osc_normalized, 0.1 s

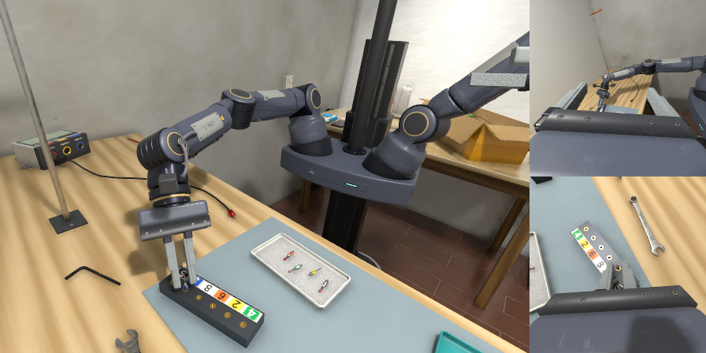R 778 -45 45, 34 55 -76, 85 -53 0, 14. L 456 280 389, 27 -96 -7, -92 -23 -32, 110. Camera 994 225 405, -77 -46 -45, -54 84 7

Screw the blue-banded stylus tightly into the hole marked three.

[-0.001, 0.003, 0.000, 0.001, 0.001, -0.005, 0.80, 0.000, 0.000, 0.000, 0.000, 0.000, 0.000, -1.00]
